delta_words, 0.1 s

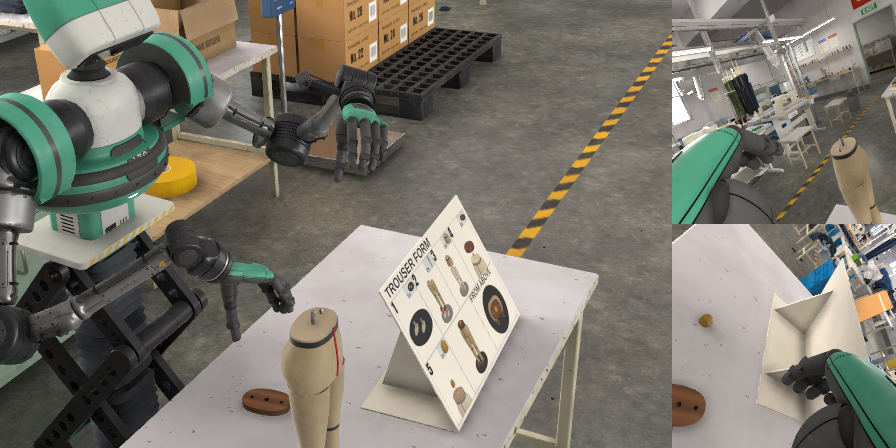R -166 876 1374, 21 97 -12, 66 -5 75, 88, tips 15 -5 124, 21 98 126, 4 98 126, -12 99 122, -27 95 107. L -3 641 1473, -18 78 -60, -27 55 79, 96, tips 15 12 123, 21 -106 124, 4 -106 125, -13 -107 122, -28 -104 102. Base. Camera 1103, -2 45 89, 100 3 0

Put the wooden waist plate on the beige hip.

R left 13 down 46 away 27 tipnear 4 ccw 8 tipright 3t500500500i500500500m500500500r500500500l500504498 L right 0t500500500 B500500500
